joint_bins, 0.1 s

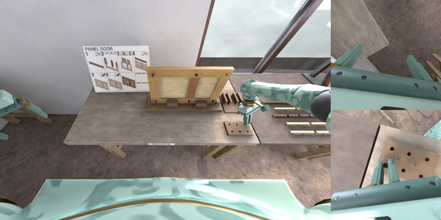R joints 80 43 -117 55 124 -99 15, 432 -471 45, -44 -25 -86, -49 87 0, 12. L joints 109 102 -101 118 127 -114 100, 302 496 263, 0 0 -100, -71 70 -1, 108. Torso joints 386. Base. Head 0 55. Camera 121 1 612, 57 0 -82, 0 -100 0

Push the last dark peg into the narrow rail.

134 133 129 137 129 124 132 0 128 128 128 128 128 128 128 250 128 128 128 128 128 128
